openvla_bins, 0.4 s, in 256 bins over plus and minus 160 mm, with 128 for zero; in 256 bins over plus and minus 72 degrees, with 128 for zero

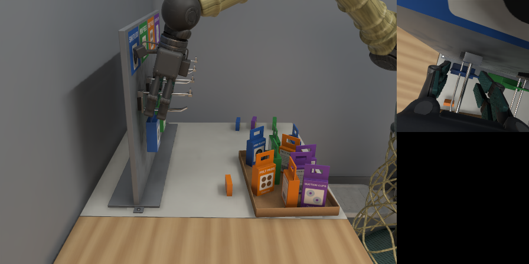R -99 -63 893, -26 88 39, 3 -40 92, 62. Camera 522, -1 -92 -38

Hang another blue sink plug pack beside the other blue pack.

180 119 121 128 128 128 141
